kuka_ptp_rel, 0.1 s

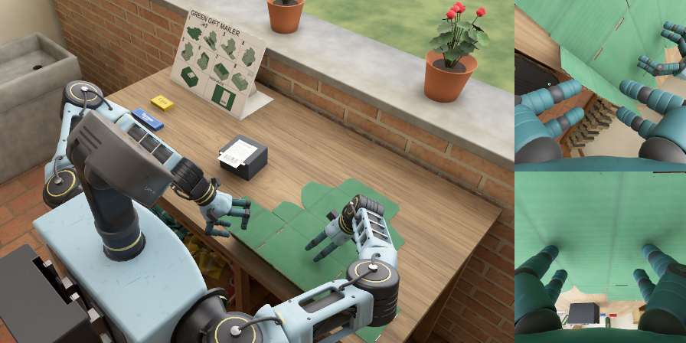R joints 83 23 -107 62 -63 55 29, 568 -62 23, 0 43 -90, -100 1 0, 98, tips 18 -58 130, 19 57 130, -19 54 132, -19 -53 131. L joints 109 60 -128 139 -123 40 45, 387 97 102, 35 -44 -83, 58 -59 56, 38, tips 19 27 112, 19 -27 111, -19 -27 112, -19 27 111. Torso joints 698. Base. Camera -128 -483 1045, 52 51 -69, 70 -71 0

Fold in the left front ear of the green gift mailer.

R: PTP_REL {A1 0.05, A2 0.03, A3 0.01, A4 0.06, A5 0.00, A6 0.03, A7 0.03}
R: GRIP(83.2)
R: SET_middle({middle_x 0.0, middle_y 1.2, middle_z 0.0})
L: PTP_REL {A1 -3.72, A2 2.30, A3 0.00, A4 -1.91, A5 4.54, A6 -5.22, A7 -12.08}
L: GRIP(39.6)
